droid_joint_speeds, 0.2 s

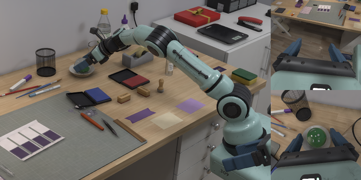R joints 62 32 -43 74 95 45 95, 34 -854 46, 38 -66 -65, -87 -50 0, 94. L joints -18 -11 -9 109 34 52 81, 323 83 248, 33 -75 -57, -94 -24 -22, 94. Torso joints 157. Camera 1115 496 894, -63 -60 -49, -71 70 6

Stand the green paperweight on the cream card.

[0.00, 0.00, 0.00, 0.01, 0.00, 0.00, -0.01, 0.00, 0.00, 0.00, 0.00, 0.00, 0.00, 0.00, 0.00, 0.00, 0.000]
